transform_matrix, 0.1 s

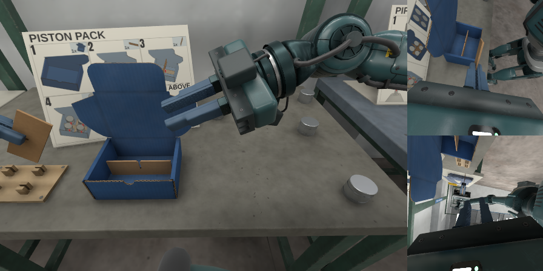R 332 3 1048, 0 93 -37, -91 -15 -38, 20. L 389 265 991, -9 -77 -64, -99 11 1, 2. Base. Head -7 40. Camera 114 -11 1191, 76 -10 -65, -13 -99 0
right matrix: 0.407 -0.913 -0.001 0.332 -0.334 -0.150 0.930 0.003 -0.850 -0.379 -0.367 1.048; gripper: 0.020
left matrix: -0.065 -0.994 -0.090 0.389 -0.633 0.110 -0.767 0.265 0.772 0.007 -0.636 0.991; gripper: 0.002
base: 0.000 0.000 0.000
head: -0.127 0.704

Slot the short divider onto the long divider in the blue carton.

right matrix: 0.276 -0.961 0.032 0.346 -0.296 -0.053 0.954 0.039 -0.914 -0.273 -0.299 1.028
left matrix: -0.049 -0.994 -0.102 0.385 -0.501 0.113 -0.858 0.245 0.864 0.009 -0.504 0.997; gripper: 0.000
head: -0.125 0.703
